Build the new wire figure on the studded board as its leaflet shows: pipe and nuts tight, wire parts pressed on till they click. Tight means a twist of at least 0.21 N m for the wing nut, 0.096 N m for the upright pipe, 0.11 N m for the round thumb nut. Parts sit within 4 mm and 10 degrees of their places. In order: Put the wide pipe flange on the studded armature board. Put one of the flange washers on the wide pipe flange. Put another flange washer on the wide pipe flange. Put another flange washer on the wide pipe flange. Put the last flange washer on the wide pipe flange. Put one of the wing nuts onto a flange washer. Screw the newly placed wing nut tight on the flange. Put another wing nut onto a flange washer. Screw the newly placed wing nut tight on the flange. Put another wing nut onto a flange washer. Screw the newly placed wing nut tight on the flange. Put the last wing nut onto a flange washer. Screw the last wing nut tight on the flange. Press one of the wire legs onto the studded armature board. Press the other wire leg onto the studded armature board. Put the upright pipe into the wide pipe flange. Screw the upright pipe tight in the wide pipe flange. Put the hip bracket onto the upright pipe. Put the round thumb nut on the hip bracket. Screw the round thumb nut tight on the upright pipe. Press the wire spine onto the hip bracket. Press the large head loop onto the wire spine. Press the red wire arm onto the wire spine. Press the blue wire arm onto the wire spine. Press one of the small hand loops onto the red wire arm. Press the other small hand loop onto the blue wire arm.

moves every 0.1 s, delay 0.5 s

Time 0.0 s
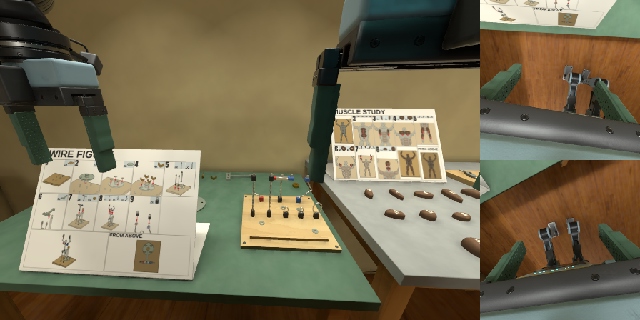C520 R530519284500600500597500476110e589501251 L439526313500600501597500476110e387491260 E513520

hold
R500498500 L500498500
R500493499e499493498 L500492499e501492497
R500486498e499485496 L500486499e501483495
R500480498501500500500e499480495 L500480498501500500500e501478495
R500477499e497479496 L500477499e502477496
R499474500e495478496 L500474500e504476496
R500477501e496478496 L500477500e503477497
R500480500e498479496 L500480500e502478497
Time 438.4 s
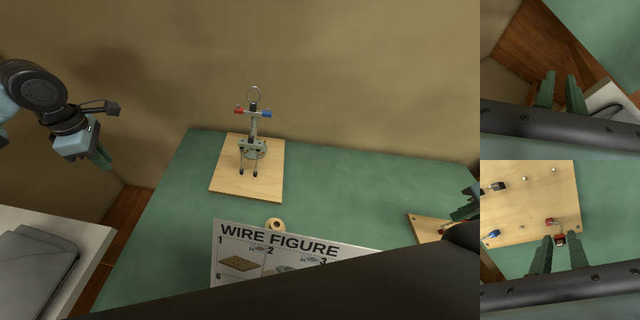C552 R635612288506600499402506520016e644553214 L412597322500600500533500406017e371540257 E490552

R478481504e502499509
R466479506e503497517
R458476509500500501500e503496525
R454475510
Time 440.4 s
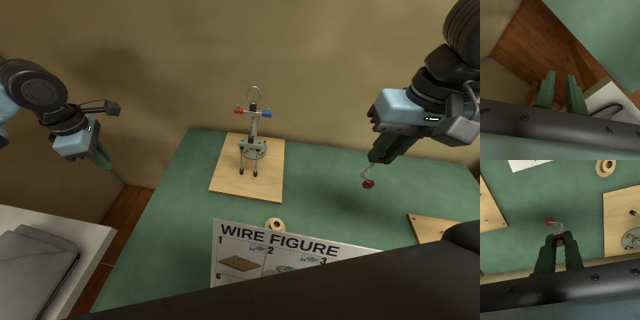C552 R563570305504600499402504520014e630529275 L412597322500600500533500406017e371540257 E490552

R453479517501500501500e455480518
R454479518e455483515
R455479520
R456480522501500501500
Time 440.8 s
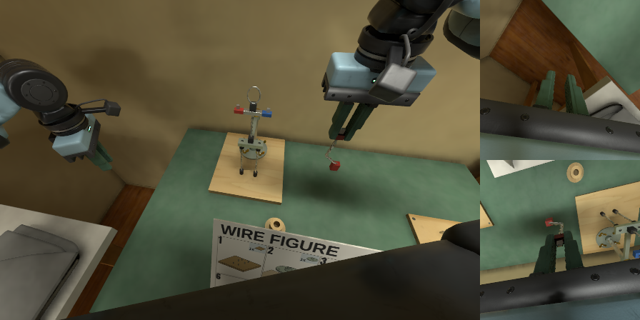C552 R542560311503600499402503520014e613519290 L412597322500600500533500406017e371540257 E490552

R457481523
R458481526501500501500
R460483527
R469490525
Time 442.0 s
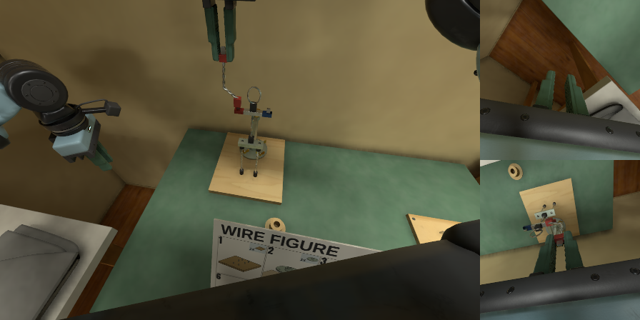C552 R492539337501600500402501520014e556506303 L412597322500600500533500406017e371540257 E490552

R501501504
R501502506
R501502506
R501501505
R500502504
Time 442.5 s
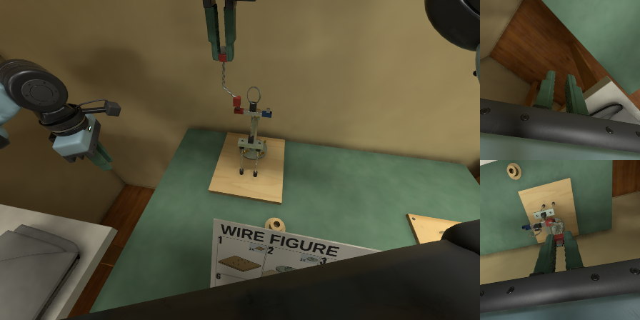C552 R492539337500600500402500520014e557506303 L412597322500600500533500406017e371540257 E490552

R500503502
R500503500
R500503500
R500503500
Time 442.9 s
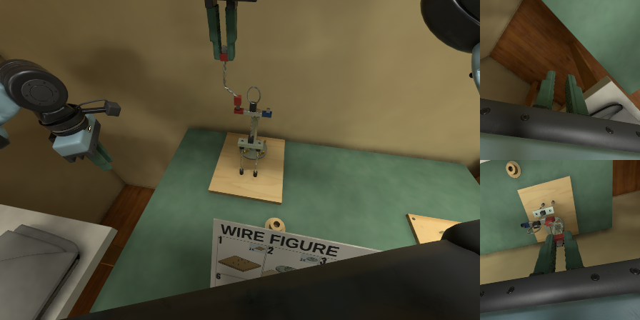C552 R492539339500600500402500520014e556507303 L412597322500600500533500406017e371540257 E490552

R500505500
R500506500
R500504500
R500503500
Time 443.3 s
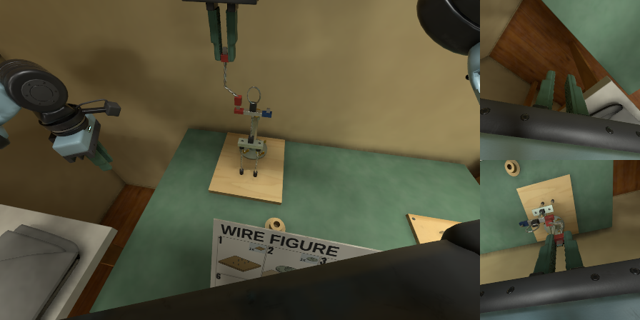C552 R492540340500600500402500520014e556507303 L412597322500600500533500406017e371540257 E490552

R500503500
R500503501
R500504501
R500506501
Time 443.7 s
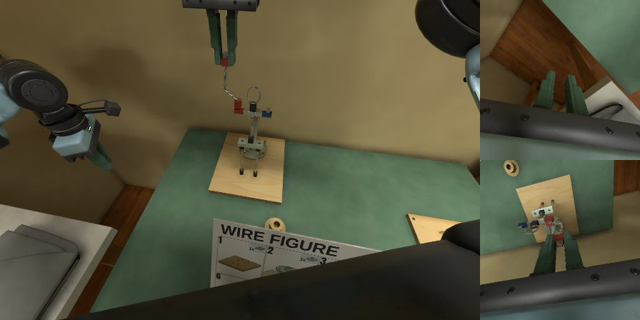C552 R492542340500600500402500520014e557508304 L412597322500600500533500406017e371540257 E490552

R501507501
R501508501
R501509501
R501510501
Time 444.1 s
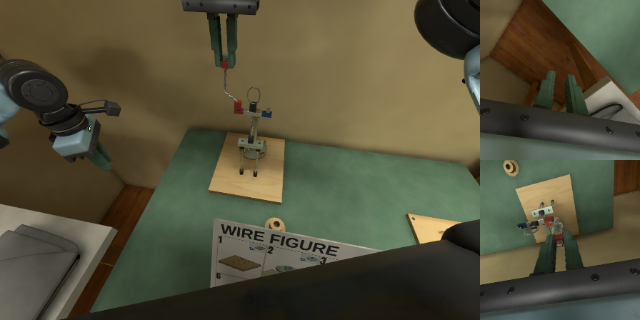C552 R492543341500600500402500520014e557509304 L412597322500600500533500406017e371540257 E490552

hold
R500501501500500500500
hold
R501501501
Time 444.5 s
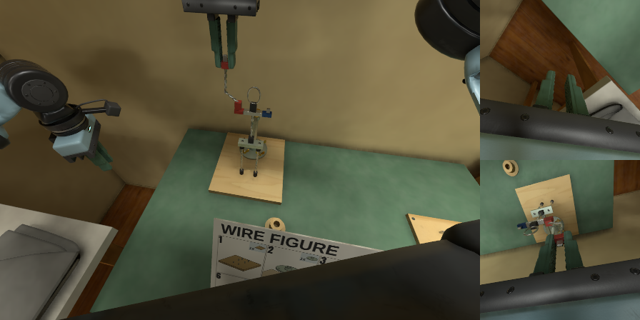C552 R492543341500600500402500520014e557509304 L412597322500600500533500406017e371540257 E490552

hold
hold
R500501501
R500501501500500499500
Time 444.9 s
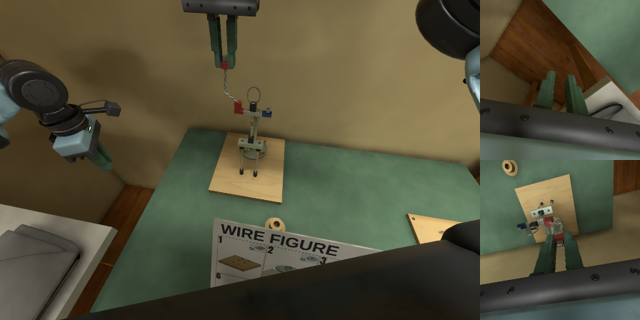C552 R492543340499600500402499520014e557509304 L412597322500600500533500406017e371540257 E490552

R501500501
R501498501
hold
hold
hold
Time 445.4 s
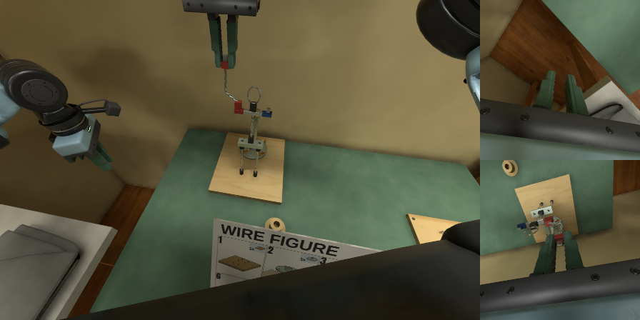C552 R492543340499600500402499520014e557509304 L412597322500600500533500406017e371540257 E490552

R500500500500500500500
hold
hold
hold
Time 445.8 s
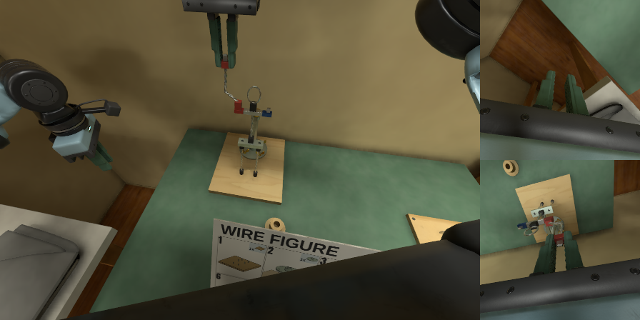C552 R492543340500600500402500520014e557509304 L412597322500600500533500406017e371540257 E490552

R500500500500500500510
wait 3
R500499500
R500495500
R500489500
R500487500
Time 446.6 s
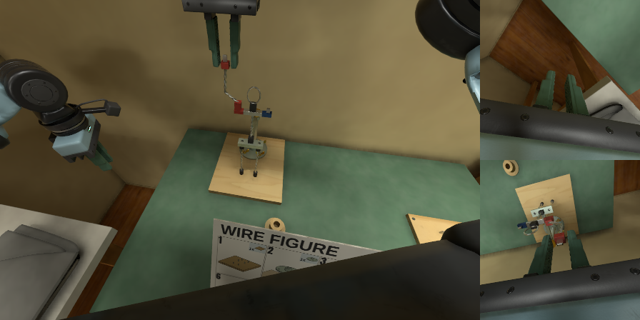C552 R492543340500600500402500520024e557509304 L412597322500600500533500406017e371540257 E490552

R501488499
R507488497
R517488494
R531493489
R543501485
